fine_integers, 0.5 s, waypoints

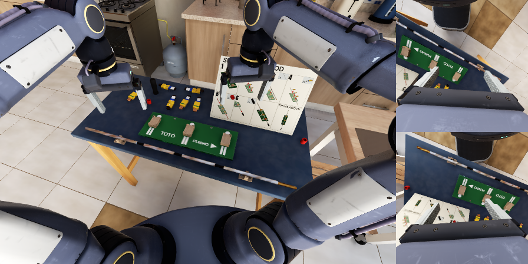R 402 -191 308, 0 0 -100, 0 100 0, 110. L 414 164 305, 0 0 -100, 0 100 0, 110. Base. Camera 46 -10 637, 59 -8 -80, -13 -99 0
40248,-19096,30783,0,-31405,-6,11000,41423,16434,30520,-1,-31405,-2,11000,0,0,0

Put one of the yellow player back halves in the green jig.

40141,-19259,30834,0,-31405,-6,11000,41316,16271,30626,-1,-31405,-2,11000,1458,1657,-431
